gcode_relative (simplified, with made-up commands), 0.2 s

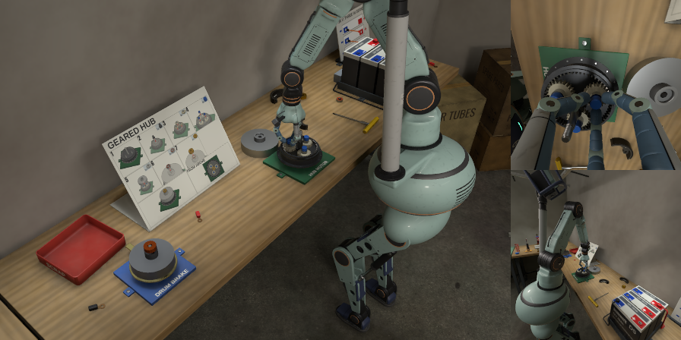R 285 234 91, -2 2 -100, 94 -33 -3, 20, tips 0 -19 146, 16 9 146, -15 9 146. Base. Camera -687 1299 1133, 57 -53 -63, -69 -73 -1

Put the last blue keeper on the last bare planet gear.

G91 G1 X0.0 Y0.0 Z0.3 A0.0 B0.0 C0.0 S24.3
M100 (thumb) 0.0 -1.5 0.1
M100 (index) 1.3 0.6 0.1
M100 (middle) -2.5 0.8 0.0
